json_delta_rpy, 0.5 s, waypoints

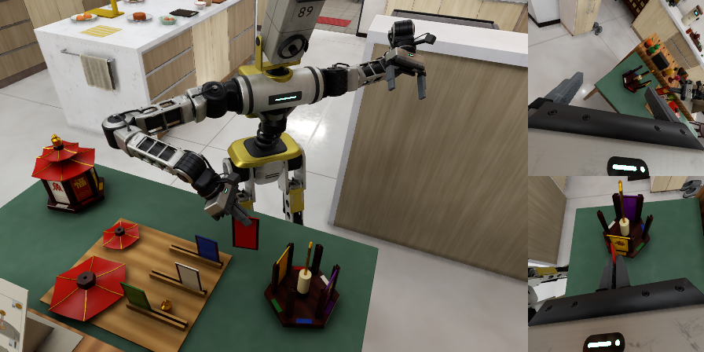R 437 -251 269, 35 57 -74, 86 -51 0, 3. L 304 311 496, 74 -32 -59, -15 -94 32, 110. Base. Camera 1049 -472 953, -71 31 -63, 37 93 3

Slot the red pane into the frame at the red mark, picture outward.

{"right": {"position": {"x": 50.8, "y": 149.0, "z": 36.2}, "rotation": {"roll": -0.1, "pitch": 0.2, "yaw": 6.9}, "grip": 0.00}, "left": {"position": {"x": 0.0, "y": 0.2, "z": -0.3}}, "base": {"forward": 0.1, "left": 0.1, "turn_left": 0.0}}
